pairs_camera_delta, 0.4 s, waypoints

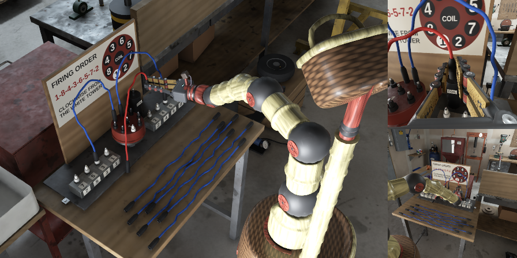R -178 -185 1923, -92 -21 34, 39 -66 64, 16. Base. Camera 1440, 0 -71 -70

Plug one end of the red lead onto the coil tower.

position x=-65 y=-11 z=+29 rotation rx=-0.6 ry=+0.1 rz=+1.4 grip=-16 | base forward=+0 left=+0 turn_left=+0.0
